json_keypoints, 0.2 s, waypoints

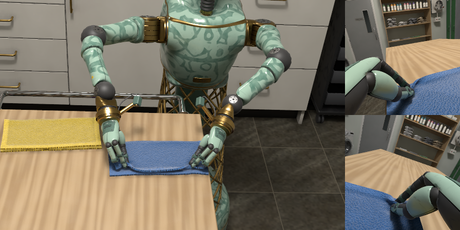R 593 -251 878, 40 40 -82, 91 -27 31, 0, tips 15 29 105, 14 43 106, 5 37 58. L 587 -71 876, 31 -63 -71, -94 -12 -31, 0, tips 15 -32 105, 14 -45 106, 6 -36 61. Camera 1692 -257 1869, -79 9 -60, 5 100 7
{"right": {"points": [545.3, -299.5, 976.9, 583.9, -248.2, 875.0, 602.2, -253.6, 881.2], "thumb": [14.6, 29.5, 105.0], "index": [13.8, 43.4, 105.6], "middle": [5.3, 36.8, 58.1]}, "left": {"points": [549.6, 5.1, 961.3, 577.9, -72.0, 873.3, 596.7, -69.5, 879.4], "thumb": [15.3, -31.8, 105.3], "index": [13.7, -44.6, 105.9], "middle": [5.5, -36.5, 61.3]}}

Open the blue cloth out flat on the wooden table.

{"right": {"points": [545.9, -299.9, 976.5, 584.3, -248.4, 874.7, 602.6, -253.8, 880.8], "thumb": [14.4, 44.3, 100.1], "index": [16.9, 28.0, 99.7], "middle": [5.3, 36.8, 56.4]}, "left": {"points": [549.8, 4.6, 962.2, 577.9, -72.4, 873.9, 597.2, -69.9, 880.3], "thumb": [14.3, -47.0, 99.7], "index": [16.7, -28.1, 99.3], "middle": [5.5, -36.4, 58.7]}}
